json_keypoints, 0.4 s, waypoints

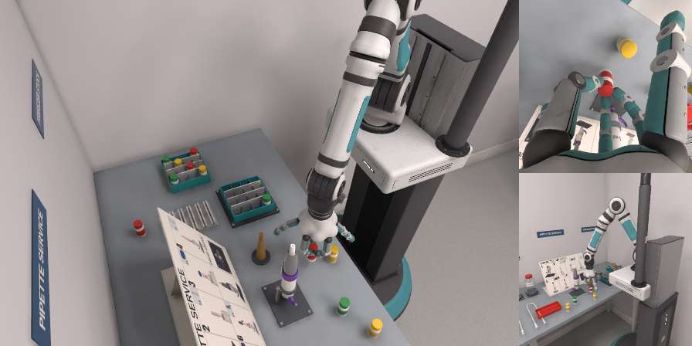R 374 228 94, 0 0 -100, 49 87 0, 20, tips 0 -18 147, 102 -33 139, 10 15 147, -11 15 147, -101 -32 139. Base. Camera 730 696 947, -27 -65 -71, -92 39 0
{"arm": {"points": [373.5, 228.6, 213.8, 364.0, 210.5, 93.8, 383.6, 245.9, 93.7], "thumb": [0.0, -18.1, 146.8], "index": [101.8, -33.2, 138.6], "middle": [10.5, 15.0, 147.4], "ring": [-10.6, 14.9, 146.6], "little": [-100.7, -32.3, 138.5]}, "base": [0.0, 0.0, 0.000]}

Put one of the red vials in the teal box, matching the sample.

{"arm": {"points": [375.7, 126.2, 260.2, 367.5, 116.8, 140.2, 384.3, 135.7, 140.2], "thumb": [0.0, -9.2, 141.8], "index": [99.8, -32.2, 139.6], "middle": [5.5, 6.9, 142.3], "ring": [-6.6, 8.8, 142.6], "little": [-90.7, -29.1, 143.9]}, "base": [-0.1, 0.0, 0.000]}
